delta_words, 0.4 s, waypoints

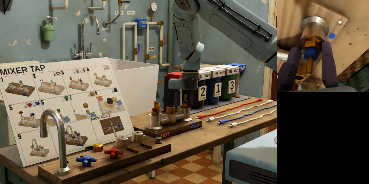R 191 330 1401, 0 100 0, 98 0 -18, 35. Base. Camera 399, 0 20 98, 100 0 0

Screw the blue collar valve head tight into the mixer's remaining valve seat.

R left 3 up 1 away 13 ccw 49 open 1 B500500500
